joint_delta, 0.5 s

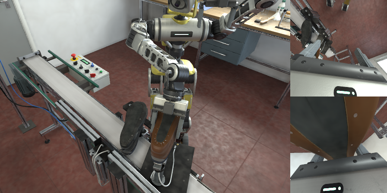R joints 106 6 -114 40 94 -71 55, 690 -136 299, 45 -16 -88, 35 94 0, 79. L joints 141 21 -91 79 136 -114 67, 345 77 548, 0 0 -100, 0 100 0, 110. Torso joints 460. Camera 1134 -218 842, -76 2 -65, 2 100 1

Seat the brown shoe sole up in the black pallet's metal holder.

R491497507486504493489490 L502502501505502501503500
